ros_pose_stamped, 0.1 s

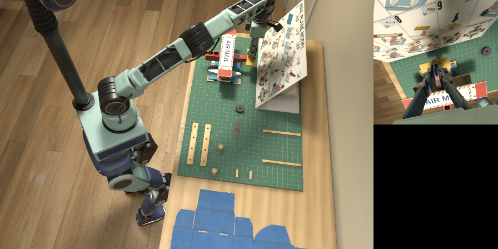R 670 58 1018, -1 0 -100, -57 -82 0, 15. Base. Camera -35 -756 2176, 21 45 -87, 90 -44 -1
pose: {position: {x: 0.6699, y: 0.0582, z: 1.0175}, orientation: {x: 0.955, y: -0.296, z: -0.004, w: 0.000}}
gripper: {position: 0.0152}
base: {forward: 0.0000, left: 0.0000, turn_left: 0.000}

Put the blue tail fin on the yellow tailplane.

pose: {position: {x: 0.6716, y: 0.0592, z: 1.0129}, orientation: {x: 0.956, y: -0.295, z: 0.000, w: -0.002}}
gripper: {position: 0.0095}
base: {forward: -0.0002, left: -0.0002, turn_left: 0.000}
